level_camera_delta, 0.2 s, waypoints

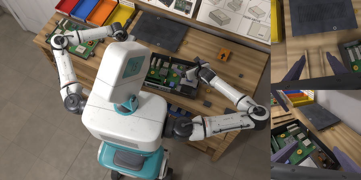R 157 1351 812, -32 66 68, 92 4 39, 128. L -155 1355 961, 20 95 22, 88 -8 -47, 76. Base. Camera 1448, -9 89 44, 100 10 0

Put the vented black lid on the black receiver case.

R490500540498517501500 L519505554511498490530 B500500500
